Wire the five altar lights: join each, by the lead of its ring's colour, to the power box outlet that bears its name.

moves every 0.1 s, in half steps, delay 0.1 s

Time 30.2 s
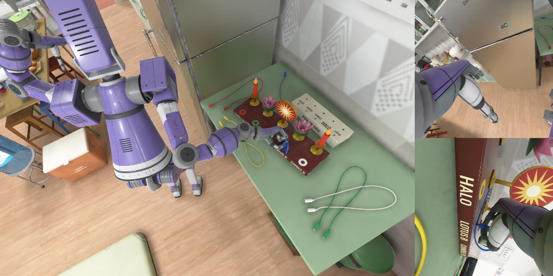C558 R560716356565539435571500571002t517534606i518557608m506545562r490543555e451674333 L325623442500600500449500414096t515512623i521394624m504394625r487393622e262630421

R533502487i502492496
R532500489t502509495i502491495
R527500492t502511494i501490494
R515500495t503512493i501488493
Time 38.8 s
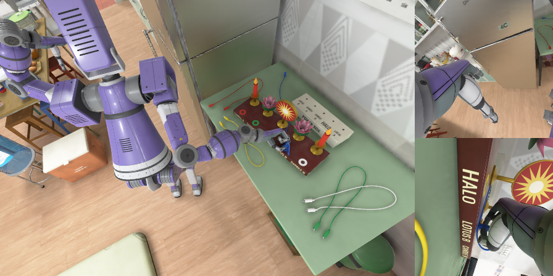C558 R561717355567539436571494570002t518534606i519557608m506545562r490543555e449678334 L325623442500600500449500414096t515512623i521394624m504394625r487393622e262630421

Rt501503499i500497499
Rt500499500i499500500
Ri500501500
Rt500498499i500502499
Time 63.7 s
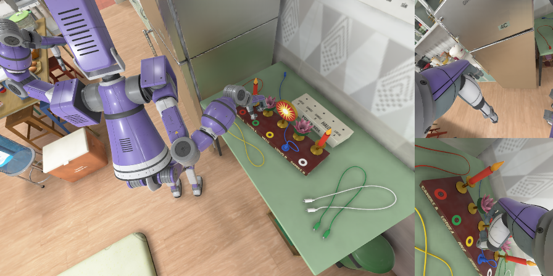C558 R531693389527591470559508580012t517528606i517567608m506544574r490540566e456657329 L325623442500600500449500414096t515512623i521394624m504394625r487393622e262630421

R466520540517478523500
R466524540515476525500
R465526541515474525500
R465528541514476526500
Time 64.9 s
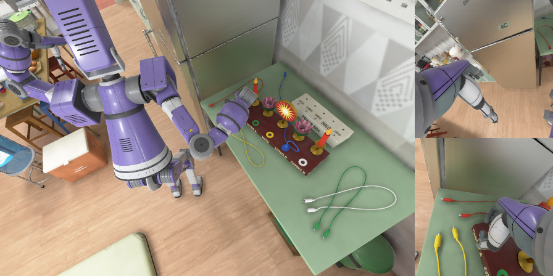C558 R506712417481598498505503600012t517528606i517567608m506544574r490540566e469667338 L325623442500600500449500414096t515512623i521394624m504394625r487393622e262630421

R465536541502474521500
R468534538501476520500
R473528532499480516500
R480522525501486511500
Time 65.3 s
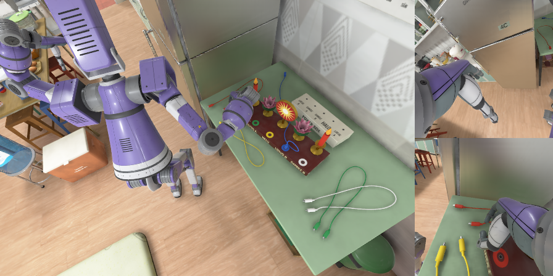C558 R499719425466594494486501599012t517528606i517567608m506544574r490540566e477672346 L325623442500600500449500414096t515512623i521394624m504394625r487393622e262630421

R488512513500492506500
hold
hold
hold
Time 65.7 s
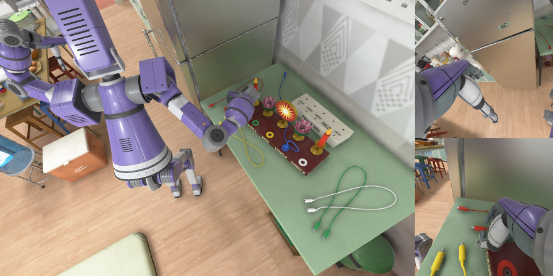C558 R496722428462592492479500598012t517528606i517567608m506544574r490540566e480674350 L325623442500600500449500414096t515512623i521394624m504394625r487393622e262630421

R489508509501502496500
R478516518501502493500
R480530517501502493500
R489540509503502494500
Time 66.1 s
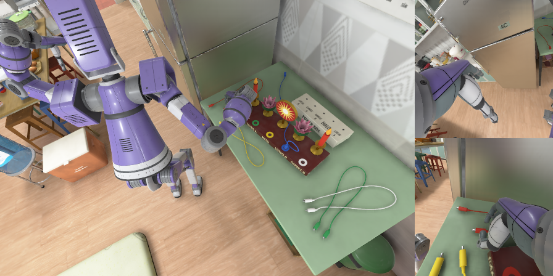C558 R493724431465593492480500598012t517528606i517567608m506544574r490540566e479675350 L325623442500600500449500414096t515512623i521394624m504394625r487393622e262630421

R497538503
R500528500
hold
hold
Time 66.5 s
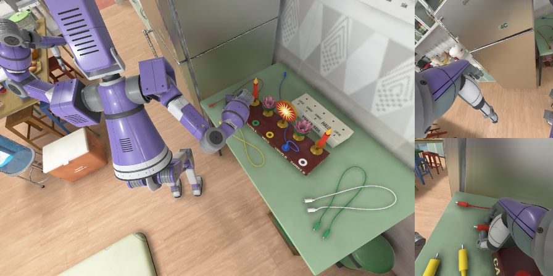C558 R492731431466594494480500598012t517528606i517567608m506544574r490540566e477678350 L325623442500600500449500414096t515512623i521394624m504394625r487393622e262630421

R500500500
hold
Rt500502501i500497500
R500502500t500504501i500495500
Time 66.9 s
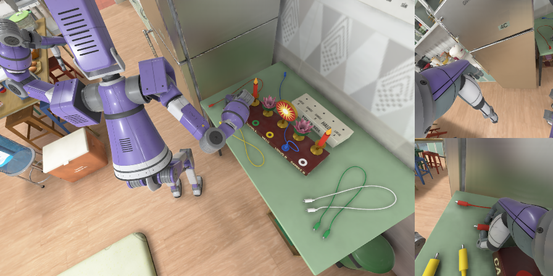C558 R492731431467594494481500598012t517528606i517567608m506544574r490540566e477678350 L325623442500600500449500414096t515512623i521394624m504394625r487393622e262630421

Ri500495500
Rt500503500i501495500
Rt500502500i501495500
Rt500502500i501495500
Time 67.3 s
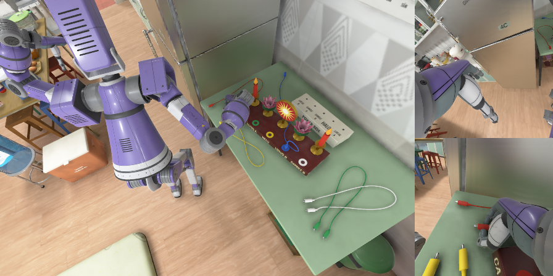C558 R492731431467594494481500598006t518532606i518561608m506544574r490540566e477678350 L325623442500600500449500414096t515512623i521394624m504394625r487393622e262630421

Rt500502500i501495500
Rt500501499i500497498
Rt501507496i501492495m500500497r500500498
Rt501513493i502488491r500500497
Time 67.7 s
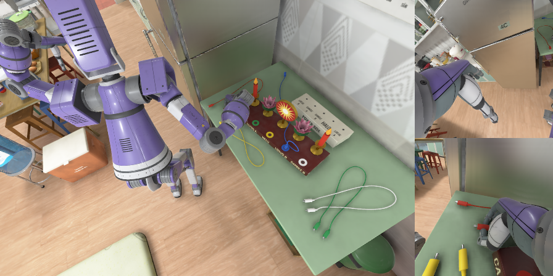C558 R492732431467594494481500598004t518532606i519558608m506544574r490540566e477678350 L325623442500600500449500414096t515512623i521394624m504394625r487393622e262630421

Rt501509496i502491495m500500497
Rt500504498i501496498m500500497r500500497
Rm500500497r500500497
Rm500500497
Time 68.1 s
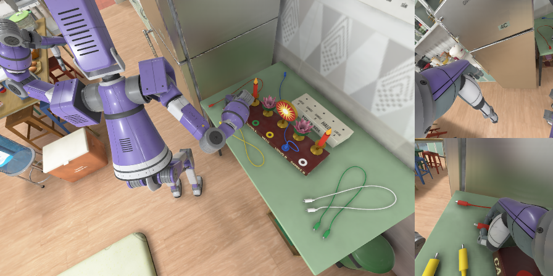C558 R492732431467594494481500598002t518534606i519557607m506544570r490540562e477678350 L325623442500600500449500414096t515512623i521394624m504394625r487393622e262630421

R499494501m500500497r500500497
R493474510
R491456519m500500497r500501497
R490450520
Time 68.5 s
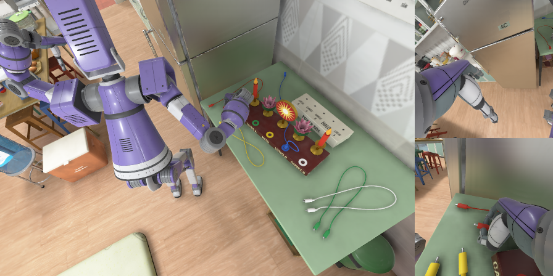C558 R491728433467594494481500598002t518534606i519558607m506544567r490540559e478678350 L325623442500600500449500414096t515512623i521394624m504394625r487393622e262630421

R491458519m500500497r500501498
R495476512
hold
Rm500501499r500501499
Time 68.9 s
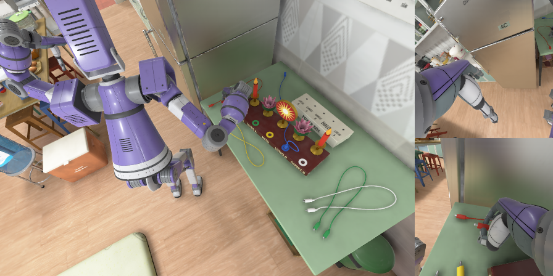C558 R490721436467594494481500598002t518534606i519558607m506544564r490541557e480675351 L325623442500600500449500414096t515512623i521394624m504394625r487393622e262630421

hold
R499494499
R499474499
R500458500503498494500
R501452499506496484500
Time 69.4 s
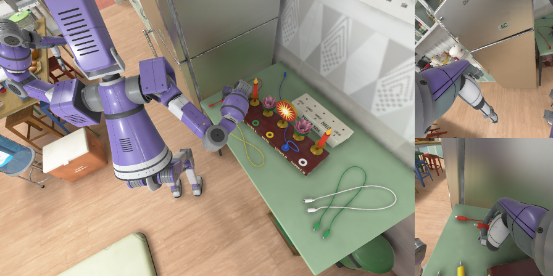C558 R490718436467594494480500598002t518534606i519558607m506545563r490542556e480675350 L325623442500600500449500414096t515512623i521394624m504394625r487393622e262630421

R500462497510494477500
R501494496513494471500
R505520494513496465500
R507530493513496465500
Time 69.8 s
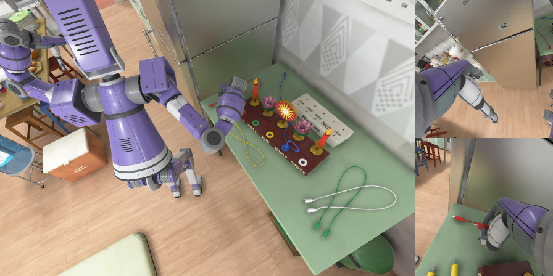C558 R491714435485599500476496597002t518534606i519558607m506545563r490542556e477673347 L325623442500600500449500414096t515512623i521394624m504394625r487393622e262630421

R509528490515494465500
R508520485517490467500
R509512481517488467500
R512506478517488467500
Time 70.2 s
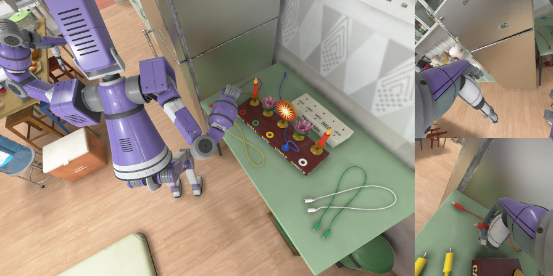C558 R494718433509599511470493595002t518534606i519558607m506545563r490542556e468677342 L325623442500600500449500414096t515512623i521394624m504394625r487393622e262630421

R512500475516488468500
R512496475516486468500
R512494475517486469500
R513492474517486469500
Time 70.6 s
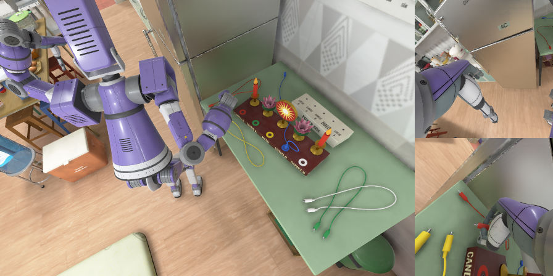C558 R497718429530592524459490590002t518534606i519558607m506545563r490542556e456678337 L325623442500600500449500414096t515512623i521394624m504394625r487393622e262630421

R514490472517484469500
R514488472517484469500
R516486474518484468500t499504497i501495498r500501500
R517486475518486468500e459504495
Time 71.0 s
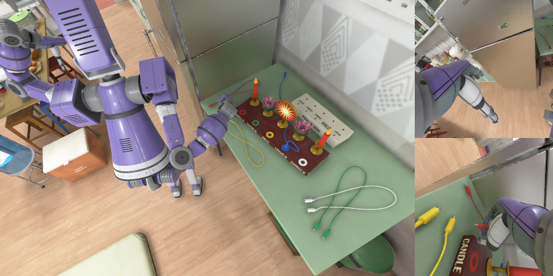C558 R500715424545580539447490584002t518534606i519558607m506545563r490542556e444680334 L325623442500600500449500414096t515512623i521394624m504394625r487393622e262630421

R519486476518486468500e469496493
R523484478517486469500e478496494
R527480482517488469500e487500499
R532478486518488468500e494502500
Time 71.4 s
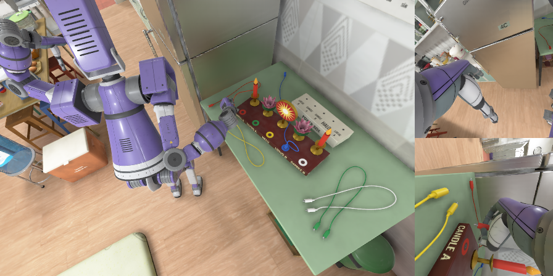C558 R505711419557563553437492577002t518534606i519558607m506545563r490543556e437680333 L325623442500600500449500414096t515512623i521394624m504394625r487393622e262630421

R536476490520490469500e503504503
R539478495517492472500e513508506
R537484498516492477500e517510508
R528502502512494481500e515514511
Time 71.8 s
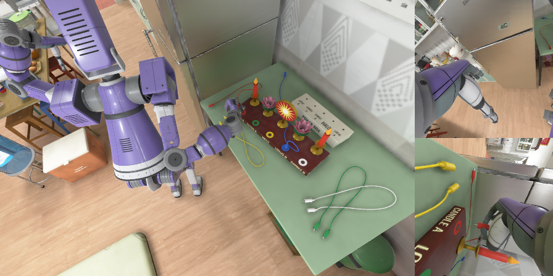C558 R513706418564542564430497571002t518534606i519558607m506545563r490543556e438681334 L325623442500600500449500414096t515512623i521394624m504394625r487393622e262630421

R520514502509498487500e509516511
R510514501
hold
R500500500499500499500
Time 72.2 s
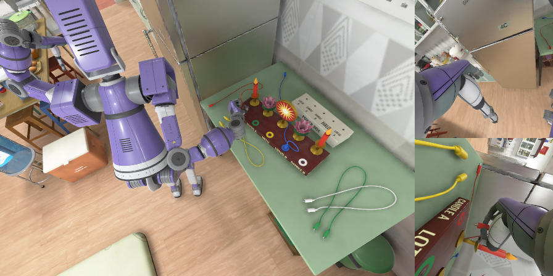C558 R517707418565534568428498570002t518534606i519558607m506545563r490543556e440684336 L325623442500600500449500414096t515512623i521394624m504394625r487393622e262630421

hold
hold
R500510497509500508500
R500518497515500516500
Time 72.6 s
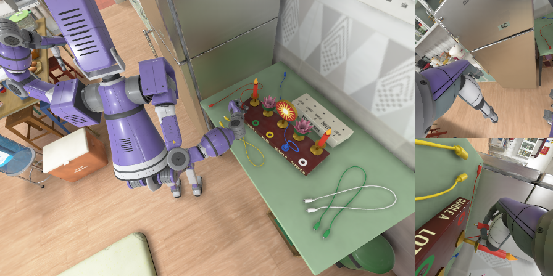C558 R517707418565534568428499570002t518534606i519558607m506545563r490543556e440684336 L325623442500600500449500414096t515512623i521394624m504394625r487393622e262630421

R500526497512500514500
R500526500
R500524500e502504504
R500518500e504496498
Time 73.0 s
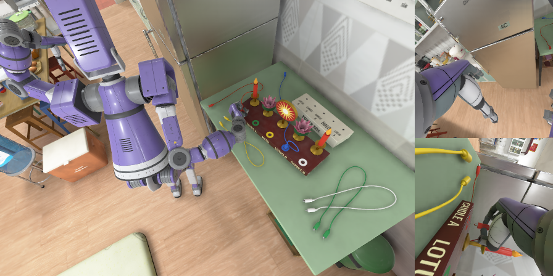C558 R517712418563534570429488569002t518534606i519558607m506545563r490543556e439688339 L325623442500600500449500414096t515512623i521394624m504394625r487393622e262630421

R500514500e504496498
R500510500e503500500
R500508500
R500506500
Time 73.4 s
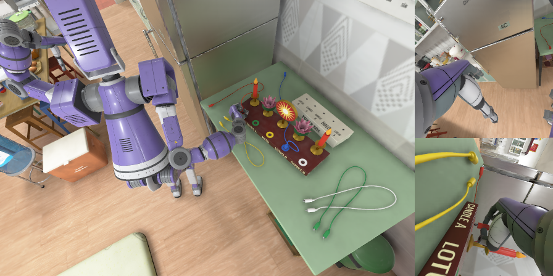C558 R517715418563534570429488569002t518534606i519558607m506545563r490543556e440687338 L325623442500600500449500414096t515512623i521394624m504394625r487393622e262630421

R500506500
R500506500501500501500
R500506500
R500506500t501505496i501494497
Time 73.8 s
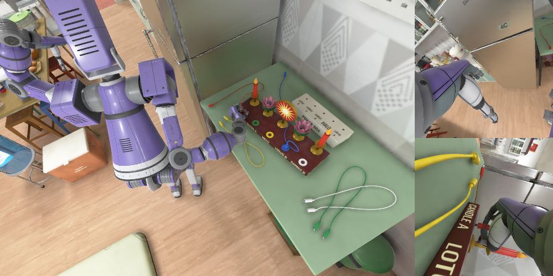C558 R517716418563534570429487569002t517534605i519558607m506545563r490543556e440688339 L325623442500600500449500414096t515512623i521394624m504394625r487393622e262630421

R499508499t501506496i501492497
R500508497t501508495i501490495
R501506499t501509494i501489494
Rt502511493i502488493
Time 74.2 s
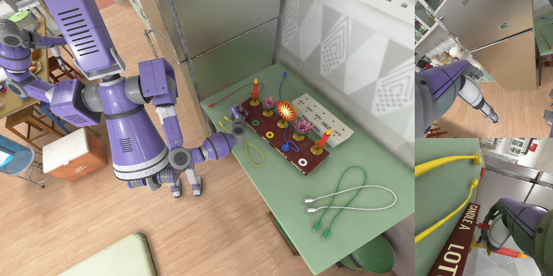C558 R516717418563534570429487569002t516535605i519558607m506545563r490543556e440689339 L325623442500600500449500414096t515512623i521394624m504394625r487393622e262630421

Ri503487493
Rt503513493i503485493
hold
hold
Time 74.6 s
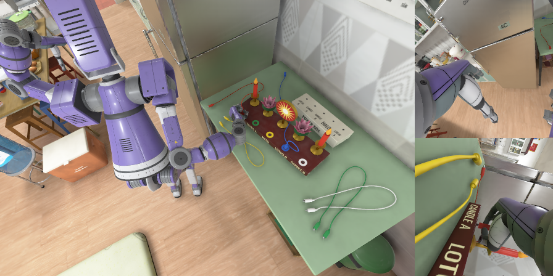C558 R517717418563534570429487569001t517535605i518558607m506545563r490543556e440689339 L325623442500600500449500414096t515512623i521394624m504394625r487393622e262630421

R500506500501500501500
R500510500
R500512500
R500512500
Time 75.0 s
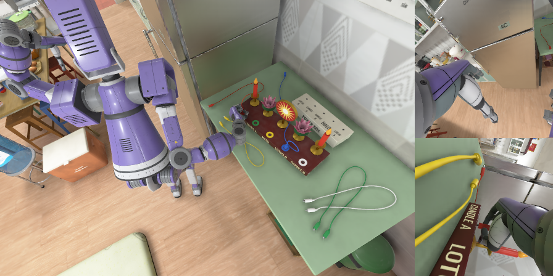C558 R517717418562533571429486569001t516535605i518557608m506545563r490543556e440689339 L325623442500600500449500414096t515512623i521394624m504394625r487393622e262630421

R500514500500500503500
R501516499
R501516499501500501500
R500514500
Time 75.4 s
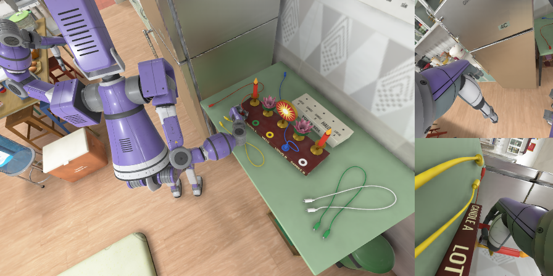C558 R517718418562534571429485569001t516535605i518558608m506545563r490543556e440689340 L325623442500600500449500414096t515512623i521394624m504394625r487393622e262630421

hold
hold
hold
R500508500
R500506500
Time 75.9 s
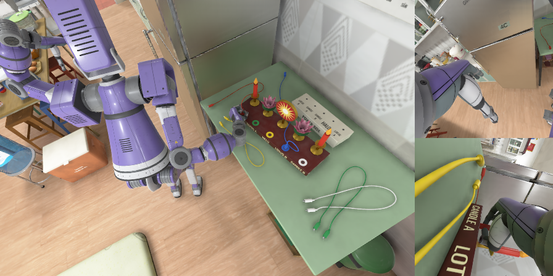C558 R516718418562533571429485569001t515535605i518558608m506545563r490543556e440690340 L325623442500600500449500414096t515512623i521394624m504394625r487393622e262630421

R500504500
R500502500499500499500
hold
hold
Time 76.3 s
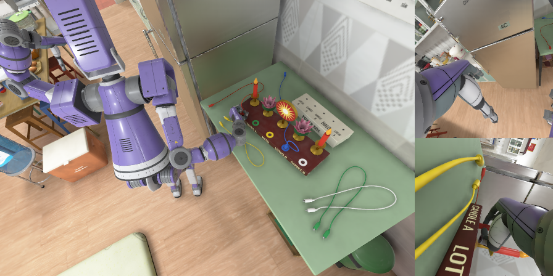C558 R516718418562534571429486569001t517535606i518557608m506545563r490543556e440690340 L325623442500600500449500414096t515512623i521394624m504394625r487393622e262630421

R500502500
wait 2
R500502500
R500500500
R500498500t503514491
hold
Rt502511494i502490495
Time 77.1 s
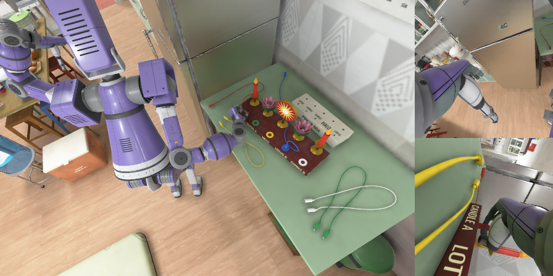C558 R516718418562534571429486569001t518534606i518557608m506545563r490543556e440689340 L325623442500600500449500414096t515512623i521394624m504394625r487393622e262630421

Rt502512493i502489495
Rt502513492i503488494
R500500500t501509495i501492496
Rt500503498i499496498
Rt499499500i494500499
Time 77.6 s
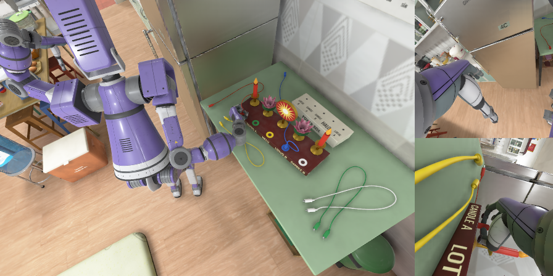C558 R517717418562533571429486569001t519534606i525557609m506545563r490543556e440689340 L325623442500600500449500414096t515512623i521394624m504394625r487393622e262630421

Rt500498500i499501499
Rt500497500i499502499
Rt500497500i499502499
Rt500494502i498507500m500500502r500499502
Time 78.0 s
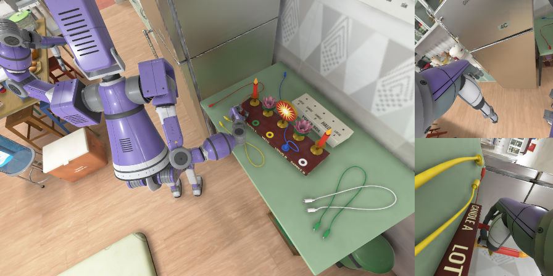C558 R516718418562533571429486569005t518532606i519559608m506545563r490543556e440689340 L325623442500600500449500414096t515512623i521394624m504394625r487393622e262630421

Rt499490501i498512500m500499506r500499505
Rt498488501i498515500m500500506r500497507
Rt498487506i498516505m500500506r500498507
Rt497485512i498517513m500500506
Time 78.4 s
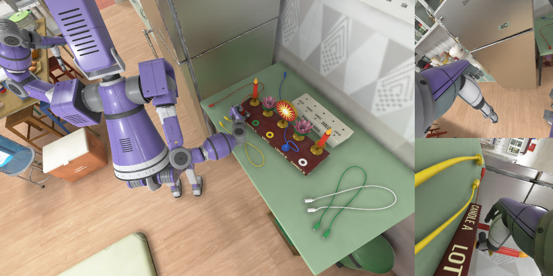C558 R517718418562533571429486569020t517522607i517571608m506544568r490542560e440689340 L325623442500600500449500414096t515512623i521394624m504394625r487393622e262630421

Rt498489511r500500503
hold
Rt499498502
Rt500499501
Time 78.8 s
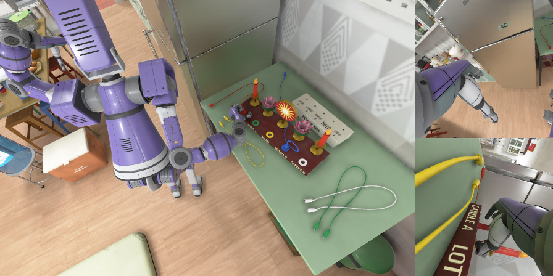C558 R517718418562534571429486569043t514508619i515588620m506544574r490540565e440689340 L325623442500600500449500414096t515512623i521394624m504394625r487393622e262630421

Rt501499500
Rt501499500
hold
R500498500
R497488497496498502500
R495478493492496503500
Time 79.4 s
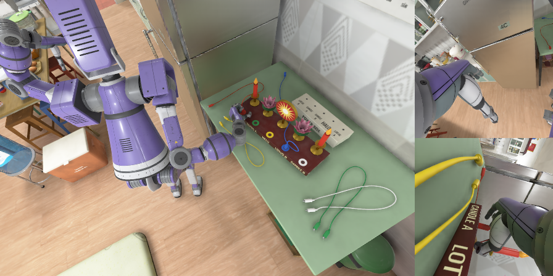C558 R517718418562534571429486569044t515507620i515588621m506544574r490540566e440689340 L325623442500600500449500414096t515512623i521394624m504394625r487393622e262630421

R492472490483494509500
R490474488477492514500e529436465
R488478486474490517500e538424464
R488482486470488518500e544424472
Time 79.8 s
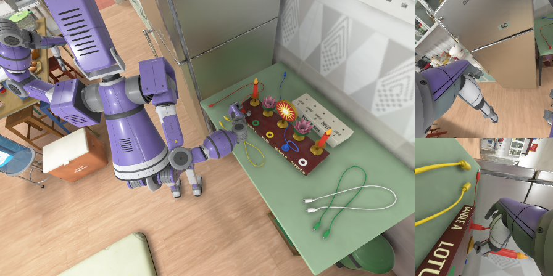C558 R515713416558542569427489568044t515507620i515588621m506544574r490540566e443681334 L325623442500600500449500414096t515512623i521394624m504394625r487393622e262630421

R488482486470488518500e546424479
R490482488470488518500
R490484488470488518500
R490484488470486518500
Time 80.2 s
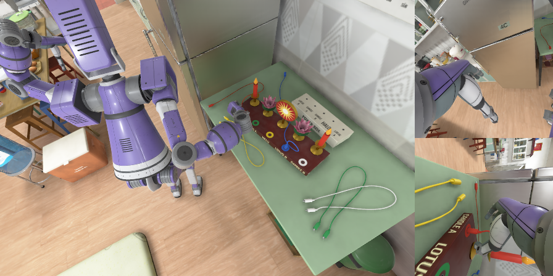C558 R512710413544566561423493563044t515507620i515588621m506544574r490540566e452664330 L325623442500600500449500414096t515512623i521394624m504394625r487393622e262630421

R490484488470486518500e544448505
R490484488470488518500e542464511
R490484488470488518500e537476512
R488484486470488518500e536480514
